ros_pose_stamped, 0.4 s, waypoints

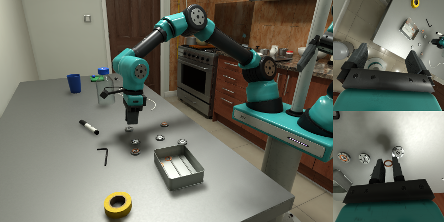R 758 -195 57, 11 0 -99, -20 -98 -2, 21. L 524 303 303, 57 -9 -81, 22 -94 26, 94. Camera 1044 505 407, -49 -78 -39, -85 53 1
right_pose: {position: {x: 0.7585, y: -0.1947, z: 0.0568}, orientation: {x: -0.993, y: 0.102, z: -0.056, w: 0.003}}
right_gripper: {position: 0.0210}
left_pose: {position: {x: 0.5244, y: 0.3029, z: 0.3027}, orientation: {x: 0.941, y: 0.145, z: 0.290, w: 0.093}}
left_gripper: {position: 0.0940}

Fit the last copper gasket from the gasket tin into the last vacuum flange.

right_pose: {position: {x: 0.7595, y: -0.2179, z: 0.0426}, orientation: {x: -0.995, y: 0.102, z: 0.001, w: -0.009}}
right_gripper: {position: 0.0191}
left_pose: {position: {x: 0.5245, y: 0.3030, z: 0.3028}, orientation: {x: 0.942, y: 0.145, z: 0.290, w: 0.093}}
